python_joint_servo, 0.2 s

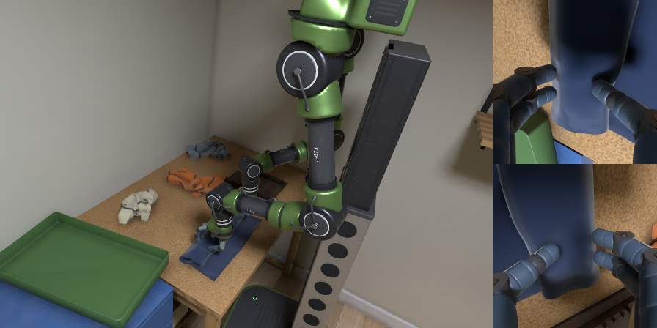R joints -47 -16 96 10 -87 53, 301 -38 60, 46 -6 -88, 88 -12 47, 31, tips 0 -24 145, 12 24 147, -12 25 147. L joints -12 -25 102 1 -89 4, 317 172 57, 46 -7 -88, -88 12 -47, 33, tips 0 25 145, 12 -25 147, -12 -25 147. Torso joints 816. Base. Camera -36 956 939, 25 -81 -52, -92 -37 13
right.servo_j([-0.812, -0.287, 1.680, 0.170, -1.519, 0.927])
right.gripper.move(0.031)
right.move_thumb(0.000, -0.024, 0.145)
right.move_index(0.012, 0.024, 0.147)
right.move_middle(-0.012, 0.025, 0.147)
left.servo_j([-0.210, -0.440, 1.780, 0.020, -1.549, 0.070])
left.gripper.move(0.033)
left.move_thumb(0.000, 0.025, 0.145)
left.move_index(0.012, -0.025, 0.147)
left.move_middle(-0.012, -0.025, 0.147)
torso.move(0.816)
base.move(0.000, 0.000, 0.000)

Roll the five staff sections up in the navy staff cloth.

right.servo_j([-0.812, -0.288, 1.675, 0.168, -1.512, 0.926])
right.gripper.move(0.037)
right.move_thumb(0.000, -0.029, 0.146)
right.move_index(0.012, 0.025, 0.147)
right.move_middle(-0.012, 0.025, 0.146)
left.servo_j([-0.210, -0.439, 1.779, 0.020, -1.548, 0.070])
left.gripper.move(0.034)
left.move_thumb(0.000, 0.026, 0.146)
